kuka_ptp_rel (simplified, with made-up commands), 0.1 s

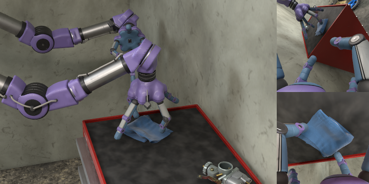R joints 53 5 64 73 -153 -63, 739 -287 53, 6 9 -99, -61 79 3, 106, tips 0 -63 179, 146 0 157, 0 63 179, -144 0 159. L joints 49 9 54 127 -127 52, 720 104 128, -5 -96 -28, -99 7 -7, 60, tips 0 40 179, 146 0 157, 0 -40 179, -146 0 158. Camera 533 -1660 905, 11 88 -47, 99 -12 0

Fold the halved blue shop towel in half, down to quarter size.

R: PTP_REL {A1 -1.07, A2 0.18, A3 1.92, A4 1.14, A5 -0.92, A6 0.35}
R: GRIP(113.0)
R: SET_thumb({thumb_x 0.0, thumb_y -1.3, thumb_z 0.0})
R: SET_middle({middle_x 0.0, middle_y 1.3, middle_z 0.0})
L: GRIP(60.4)
